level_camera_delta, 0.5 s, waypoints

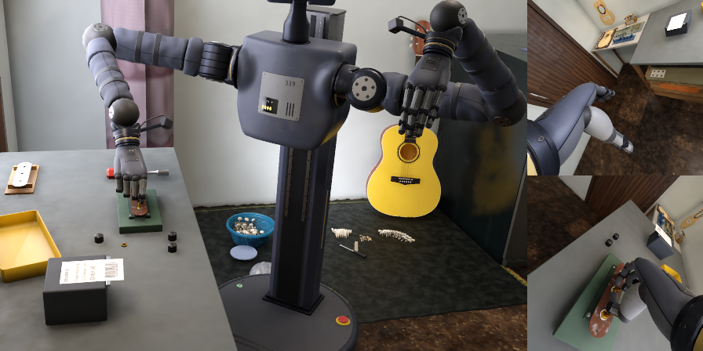R -268 704 1411, 0 100 1, 32 1 -95, 6, tips 18 32 106, 18 62 108, 6 44 74, -10 40 66, -21 39 59. L 326 394 1217, 0 100 0, 45 0 89, 96, tips 15 12 123, 21 -106 124, 4 -106 125, -13 -107 122, -28 -104 102. Camera 740, 2 40 92, 100 -6 0

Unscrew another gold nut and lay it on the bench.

R498500500499581500501t500500500i500500500m500500500r500500500l500500500 L499500500500500500500
